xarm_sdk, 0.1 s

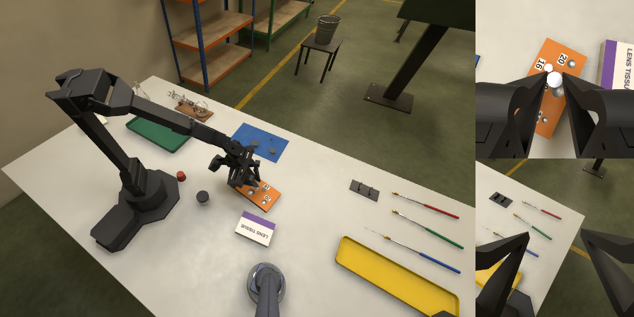R 302 -516 222, 69 25 -69, 45 -89 13, 66. L 248 144 70, 10 -54 -84, -98 -18 1, 19. Camera -94 35 661, 54 28 -79, 47 -89 0
right.set_servo_cartesian([301.6, -516.2, 222.5, 169.5, -45.8, 34.3])
right.set_gripper_position(850)
left.set_servo_cartesian([247.6, 144.5, 69.6, 179.6, -33.3, -79.2])
left.set_gripper_position(243)

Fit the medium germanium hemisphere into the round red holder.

right.set_servo_cartesian([301.7, -516.2, 222.5, 169.4, -45.8, 34.3])
left.set_servo_cartesian([272.3, 183.1, 76.9, 179.5, -33.8, -72.0])
left.set_gripper_position(220)
